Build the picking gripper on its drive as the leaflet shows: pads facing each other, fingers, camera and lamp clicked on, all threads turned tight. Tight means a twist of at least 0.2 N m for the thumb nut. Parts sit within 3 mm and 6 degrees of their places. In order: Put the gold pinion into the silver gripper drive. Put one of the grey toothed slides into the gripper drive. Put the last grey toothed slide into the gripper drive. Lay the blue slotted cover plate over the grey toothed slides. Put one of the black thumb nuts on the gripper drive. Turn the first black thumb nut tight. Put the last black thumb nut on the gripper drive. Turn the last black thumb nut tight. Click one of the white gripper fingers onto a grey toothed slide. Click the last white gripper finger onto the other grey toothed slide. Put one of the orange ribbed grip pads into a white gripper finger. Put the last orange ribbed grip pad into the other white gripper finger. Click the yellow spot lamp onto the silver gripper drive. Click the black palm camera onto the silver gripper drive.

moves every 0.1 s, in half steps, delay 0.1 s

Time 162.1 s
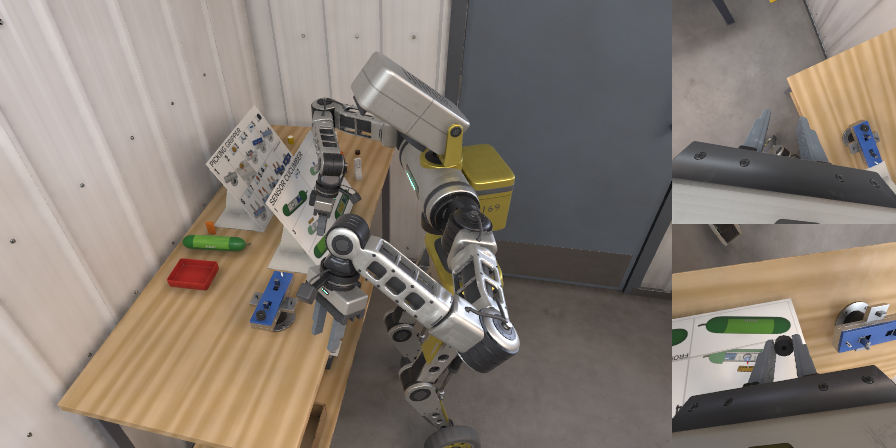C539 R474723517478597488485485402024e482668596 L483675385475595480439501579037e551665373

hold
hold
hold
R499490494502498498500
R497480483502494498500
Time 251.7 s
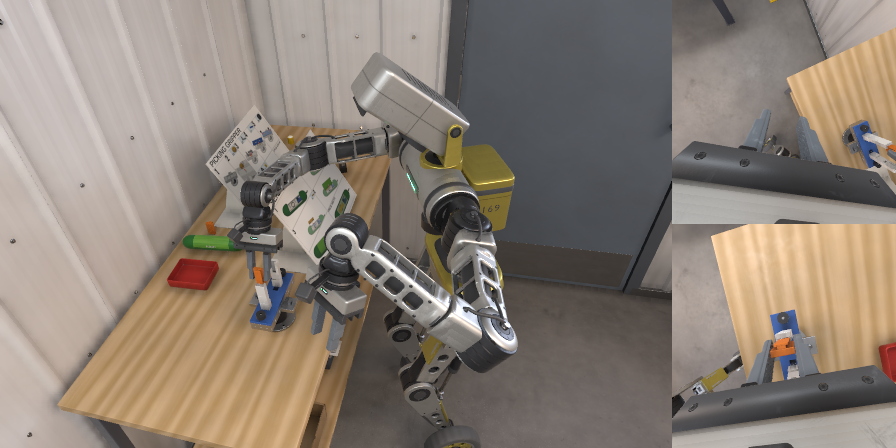C539 R438710459492594467403500526027e472672542 L482675385475595480439501579037e550665373

R504500499
R504500501
R501500504
R499500504
R497500504
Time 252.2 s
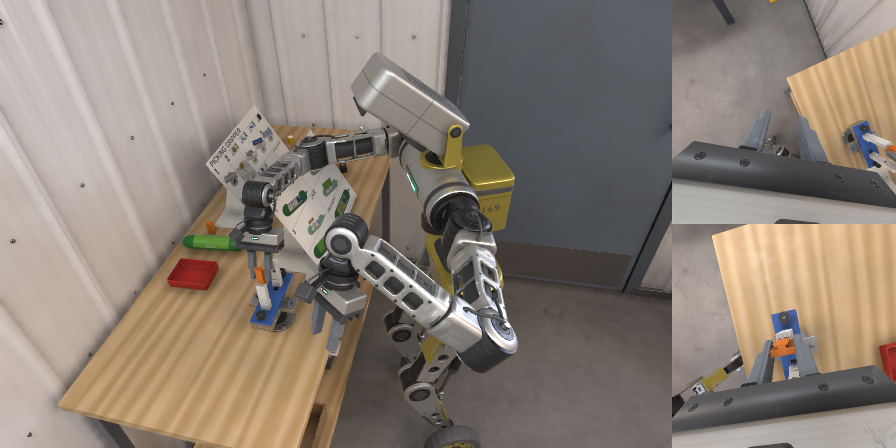C539 R439709459491594467403500525027e472672543 L482675385475595480439501579037e550665373

R496500501
R496500499
R500502498
R502502498
R502504498
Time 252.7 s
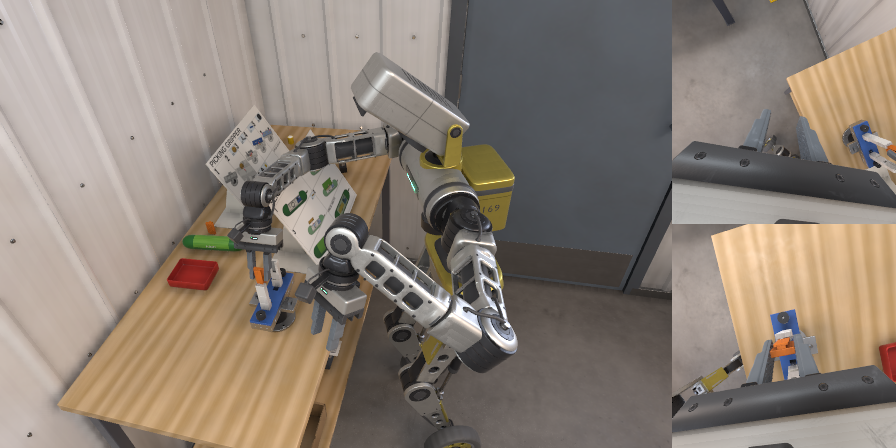C539 R439710459491594467403500526027e472672542 L482676385475595480439501579037e550665373

R500506500
R500504500
hold
hold
R500510500
R500520500
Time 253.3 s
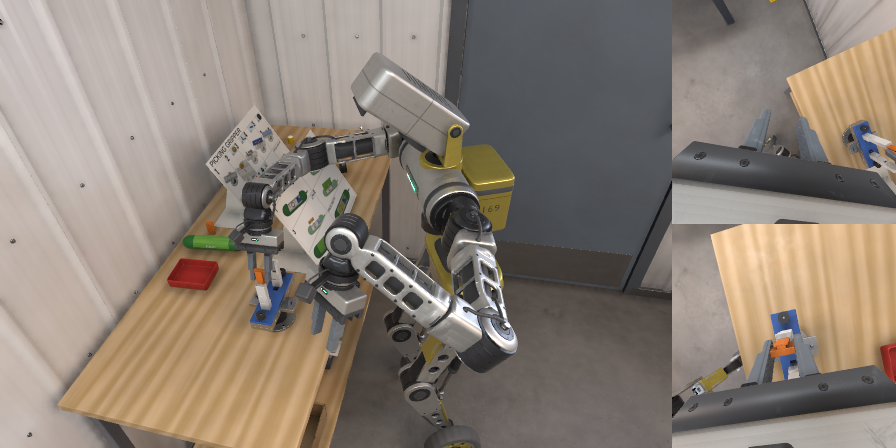C539 R439711459491594467403500526027e472673543 L482675385475595480439501579037e550665373

R500528500
R500530500
R502528500
R502522500
R500514500
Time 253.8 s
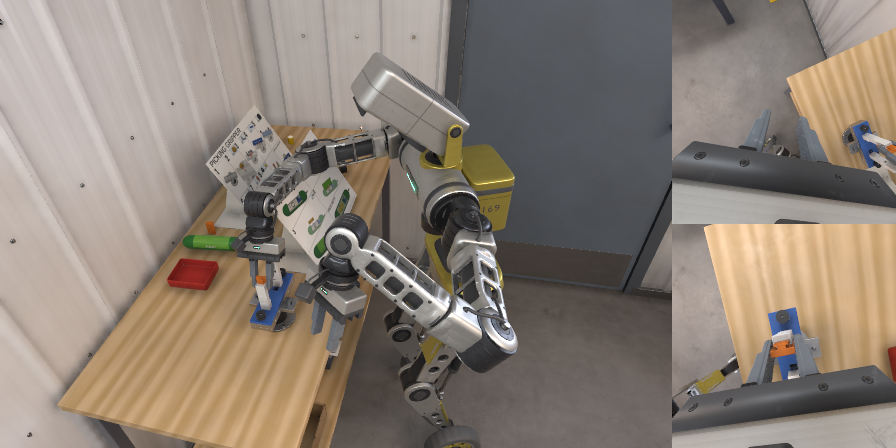C539 R439718459491594467403500526027e472677543 L482676385475595480439501579037e550665373

hold
hold
R500502500502500500513
hold
hold
